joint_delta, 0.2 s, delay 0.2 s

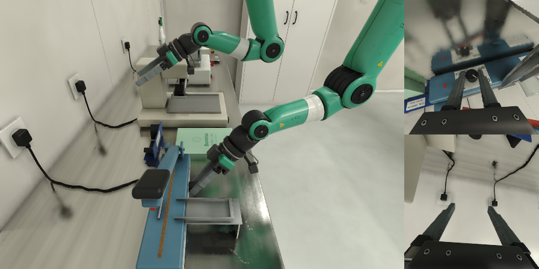R joints 40 -30 140 0 -52 0, 242 -404 254, 65 -55 -53, 65 76 0, 80. L joints -40 5 72 -5 -35 -11, 343 -74 44, 54 -39 -75, 74 64 20, 29. Torso joints 477. Base. Camera 653 211 525, -62 -52 -58, -64 77 0

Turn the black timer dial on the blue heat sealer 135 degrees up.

R497499501497500504500 L371518403047495846471 B500500500
